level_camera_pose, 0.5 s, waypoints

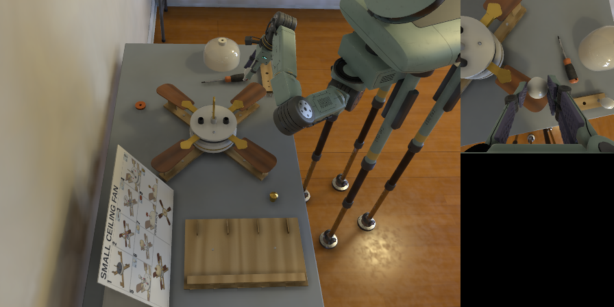R 131 1072 1220, -36 93 10, 13 -5 99, 36. Base. Camera 2042, 4 79 61, 100 -5 0
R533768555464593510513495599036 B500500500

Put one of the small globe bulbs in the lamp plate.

R525766537466594501444479580034
